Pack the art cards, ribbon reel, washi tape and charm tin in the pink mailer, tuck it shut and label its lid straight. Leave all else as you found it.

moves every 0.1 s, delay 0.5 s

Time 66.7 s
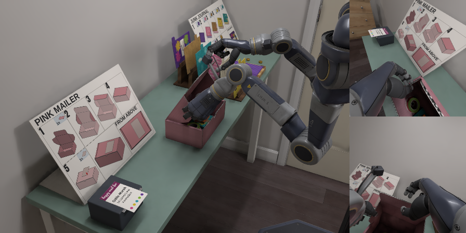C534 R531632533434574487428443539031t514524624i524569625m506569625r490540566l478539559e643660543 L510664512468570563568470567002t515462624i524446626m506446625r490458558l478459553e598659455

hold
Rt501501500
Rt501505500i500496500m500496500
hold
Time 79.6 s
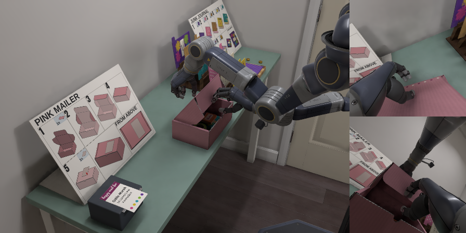C534 R540670530432560543448420529030t514525624i524570625m506569625r490540566l479540559e666658515 L512667544528595512591477467031t515477625i524431625m506431625r490460566l478461559e576643482

R510508495 L514515492500500502500
R510506495501500501500i500501501m500504501 L514515493t495513502
R510504495501500502500m500505501e508496498 L513515493t495515503
R507502496i500500501m500506501 L511513494t494517503
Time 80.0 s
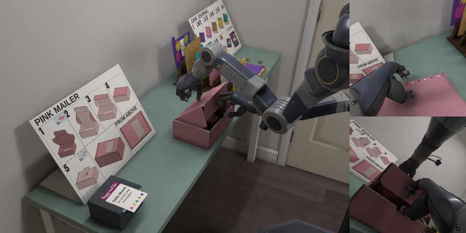C534 R544675527439568540440427533030t514525624i524571626m506567625r490540566l479540559e669656510 L516670542520597515594486468027t517473623i524431625m506431625r490460566l478461559e582649476

R504501498m500507501 L508511495t495518503
R502501500i501503500m500503501 Lt496512501
Ri501503500m500499500 L502506498t498505500
Lt499500500m499501501
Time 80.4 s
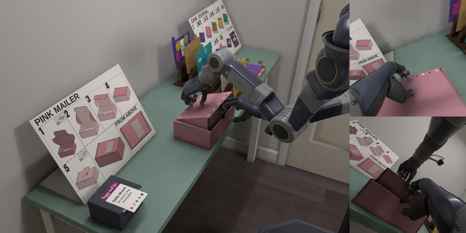C534 R549678524438567540441426533028t514525624i524570626m506566624r490540566l479540559e673655510 L521674539518597516594488468024t517470623i524431625m506431625r490460566l478461559e586653471

Ri500504500 Lt501497499m499499501
Rm500499500 Lt503486498i499503499m499501500
L502501498t504479496i499506499m499504499r500500497l501500498
L501495498t504474494i499509498m499509498
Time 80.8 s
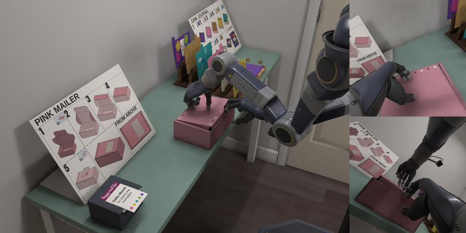C534 R550679524438567540441426533030t514525624i524568626m506571626r490540566l479540559e674654509 L522675538518597516594488468041t512487626i524431625m507430624r490460566l478461559e587653469

L497487492501500501500t503478494i499509498m500510498r500500497l501500497
L500502500500500501500t502485495m500508498r500500497
Ri500501500 Lt501493498r500500497l501500498
Ri500499500 L502504503500500499500t500498500r500500497l500500498
Ri500498500 Lr500500497l500500498
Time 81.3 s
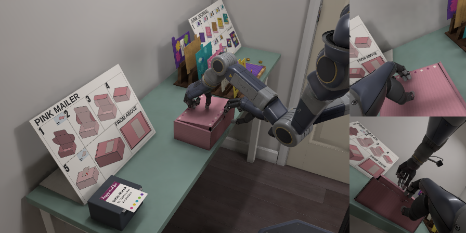C534 R550679524438567540441426533030t515525624i524570625m506569625r490540566l479540559e674654509 L523675538518597515594487468023t515471623i523435624m506432624r490460564l479461558e587653469

Ll500500498
Ri500497500 Lt498522506i501489503m501489504r500500503l500500502
R501500499
hold
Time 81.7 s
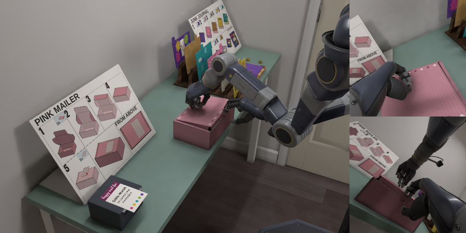C534 R550679524438567540441426533031t514525624i524572626m506569625r490540566l479540559e674654509 L523676538518597515594488468000t517453618i522442623m506441622r490460561l479460556e587654469

Lr500500502l500500502
L501500499m500496501r500500502
Lm500496501l500500502
L501499499m500496501r500500502l500500502
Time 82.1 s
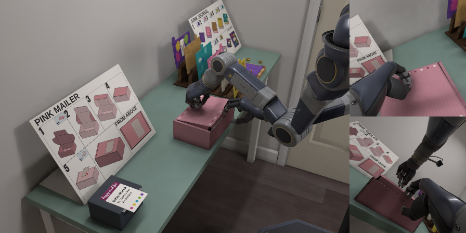C534 R550679524438567540441426533030t514525624i524570626m506569625r490540566l479540559e674654509 L523675538518597515594487468011t516463622i523437624m506437624r491460561l479460555e587654469

Ri500501500 L501494499
L499487497500500501500m499497501r500500502
L495483489501501502500m499500500
R501498499 L489483478502502504500m500502500
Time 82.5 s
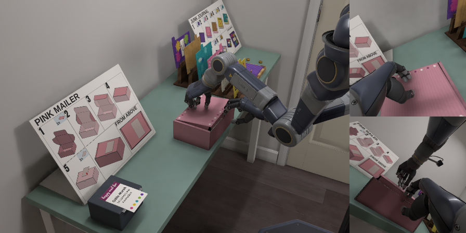C534 R550679524438567540441426533030t514525624i524569626m506569625r490540566l479540559e674654509 L523675538518597515594488468029t515476625i523431626m507432625r491460564l479461558e587654469

R500495499500499501500 L482489465502502506500
R499491499500498502500 L477495455503503508500
R498485500500497503500 L476500451503504509500
R495482502499497504500 L476501451503504509500
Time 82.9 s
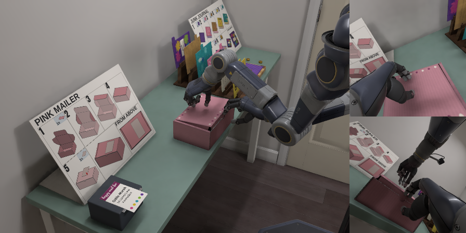C534 R550679524438567540441426533030t514525624i524570626m506569625r490540566l479540559e674654509 L522670536517597516594489467031t515476625i523431626m506429626r491460566l478461559e587653469

R488489506 L476501451502503509500
R485499509 L477501451502503509500
R491511505 L478502450503503509500
R499517500 L479503450503502510500
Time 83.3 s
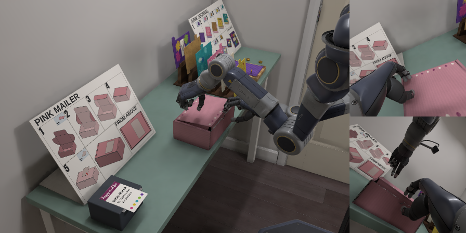C534 R549675524435566539442425532030t514525624i524570626m506569625r490540566l479540559e675654510 L512668518507598519593501463030t515476625i523431626m506431626r491460566l478461559e587657459

R503518498 L482504449502502510500
R504515499 L484505448502502510500
R503513499 L484505448503502511500
R502513499500500500500i500499500e499501500 L485507448503501511500
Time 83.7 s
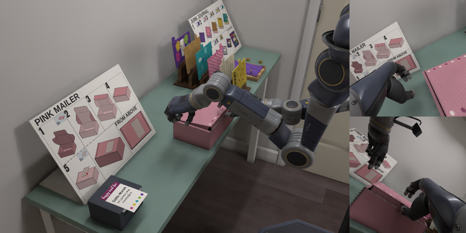C534 R544674527433565537444424532030t514525624i524570626m506569625r490540566l479540559e671656512 L500669497494597523590515459030t515476625i523431626m506431626r491460566l478461559e589660449

R501509500 L486508448503501511500
R501506500i499498499m500498499 L488507448503501512500
L490507447503501513500
R502499500i499498499m500497499 L492509447504500513500
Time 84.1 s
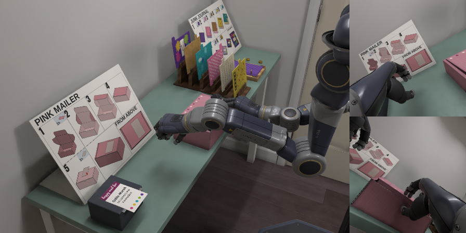C534 R545681526433564537444423531031t514525624i524571626m506571626r490540566l479540559e670657515 L491670474480594528585531457030t515476625i523431626m506431626r491460566l478461559e593661443

R501492500i500497500 L495510447504500514500e485498506
R500481500m500497500 L499510447503500515500
R499468501i501500500m500500501 L501511447503499515500
R497462503i500501500 L500511450504499515500
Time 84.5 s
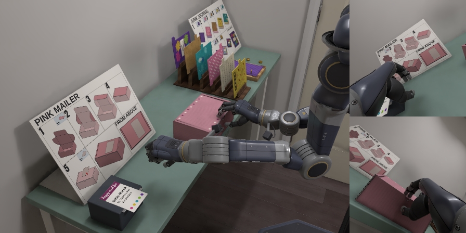C534 R545684526433564537444423531031t514525624i524570625m506571625r490540566l479540559e670657515 L485674451464588533577547458030t515476625i523431626m506431626r491460566l478461559e592661442

R496466503m500501500e499498489 L495510465503499512500
R497476503 L491509482501499508500
R499488502 L491506495
L494503502
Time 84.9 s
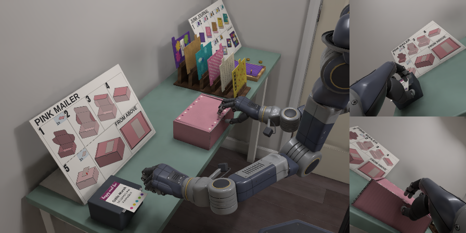C534 R545676526433564537444424531029t514525624i524568625m506568625r490540566l479540559e671656512 L482678428446576537566565462030t515476625i523431626m506431626r491460566l478461559e584660444

R502499501
L501499502500500500500
R501499500
hold
